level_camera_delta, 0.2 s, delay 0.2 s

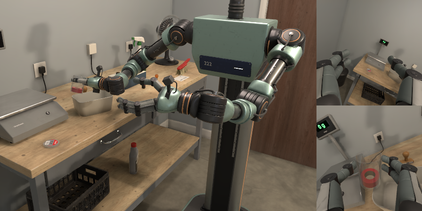R -374 453 1392, -83 10 54, 54 34 77, 54, tips 0 -36 145, 12 34 147, -12 35 146. L -72 289 798, -94 -6 33, 33 -35 88, 88, tips 0 53 145, 12 -52 147, -12 -52 146. Camera 1535, 1 38 92, 100 -2 0

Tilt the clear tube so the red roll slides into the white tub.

R502502502490500509486t500505500i500495499m500497500 L500500500500500500501t500500500i500499500m500500500
